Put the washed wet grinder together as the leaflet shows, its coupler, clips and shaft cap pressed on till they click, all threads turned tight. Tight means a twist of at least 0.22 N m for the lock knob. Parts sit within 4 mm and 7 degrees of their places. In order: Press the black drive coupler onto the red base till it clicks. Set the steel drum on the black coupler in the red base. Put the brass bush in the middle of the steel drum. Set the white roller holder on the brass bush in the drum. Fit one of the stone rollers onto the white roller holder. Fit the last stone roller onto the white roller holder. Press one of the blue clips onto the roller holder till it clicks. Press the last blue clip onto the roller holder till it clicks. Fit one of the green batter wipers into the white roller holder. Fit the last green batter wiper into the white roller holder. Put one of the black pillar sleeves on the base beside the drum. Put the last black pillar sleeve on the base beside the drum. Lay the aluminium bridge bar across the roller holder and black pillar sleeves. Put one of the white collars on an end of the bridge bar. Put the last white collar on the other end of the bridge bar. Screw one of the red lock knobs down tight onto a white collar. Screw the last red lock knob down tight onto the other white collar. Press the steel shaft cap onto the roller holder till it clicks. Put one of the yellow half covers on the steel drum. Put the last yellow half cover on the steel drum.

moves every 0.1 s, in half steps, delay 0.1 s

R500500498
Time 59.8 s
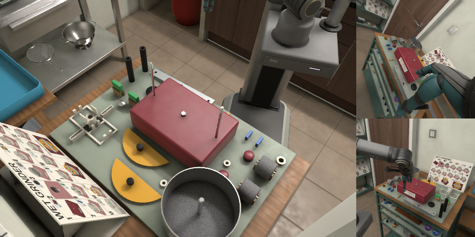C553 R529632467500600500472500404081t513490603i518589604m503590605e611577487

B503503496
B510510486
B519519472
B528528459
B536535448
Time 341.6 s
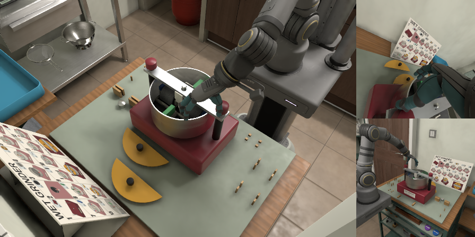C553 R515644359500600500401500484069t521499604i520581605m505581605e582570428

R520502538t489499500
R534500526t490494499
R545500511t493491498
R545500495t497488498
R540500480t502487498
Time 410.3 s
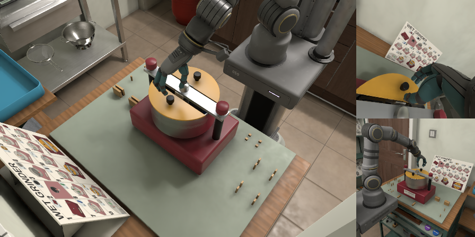C553 R499637376500600497409499459036t513515605i520563606m506564605e575568443

R563426575502442500500t500485500i500514500m500514500
R561428573502444500500
R557436570502454498500t500495499e569514550
R549452559502466498500e556516540
R539472547e544514527
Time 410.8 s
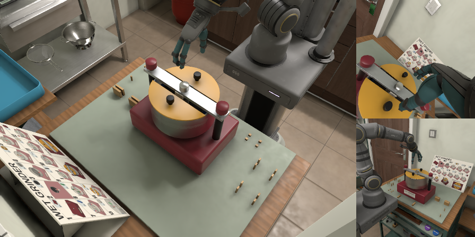C553 R511623391499600499428499430069t513498605i520580606m506580605e593569454

R525488530500490498500
hold
hold
hold
hold
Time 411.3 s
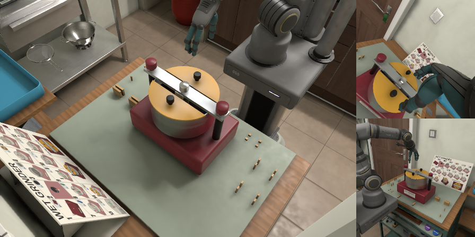C553 R517619397500600499435499424070t513498604i520580606m506580605e599571458

hold
hold
hold
hold
hold
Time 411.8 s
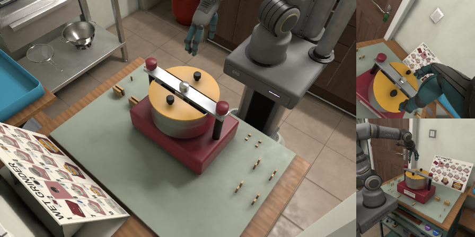C553 R517619397500600499435500424070t513498604i520580606m506580605e599571458

hold
hold
hold
hold
hold
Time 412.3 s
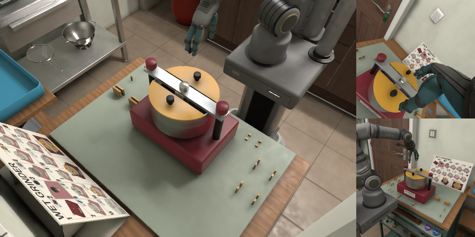C553 R517619397500600499435500424070t513498604i520580606m506580605e599571458

done
